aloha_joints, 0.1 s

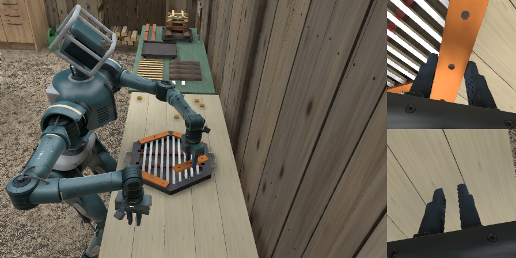R joints 98 88 -95 110 -88 93 -68, 365 -444 140, -1 0 -100, -100 -1 1, 18. L joints 88 -10 -83 50 84 -94 100, 517 -98 132, 0 0 -100, 64 -76 0, 36. Torso joints 375. Base. Camera 584 -1095 1037, -6 81 -59, 99 12 7
[1.531, -0.183, -1.452, 0.877, 1.462, -1.639, 1.753, 0.33, 1.705, 1.535, -1.650, 1.918, -1.542, 1.625, -1.195, 0.16, 0.375, 0.000, 0.000, 0.000]

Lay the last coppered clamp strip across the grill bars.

[1.534, -0.189, -1.452, 0.867, 1.460, -1.640, 1.753, 0.00, 1.705, 1.536, -1.650, 1.919, -1.541, 1.624, -1.195, 0.16, 0.376, 0.000, 0.000, 0.000]
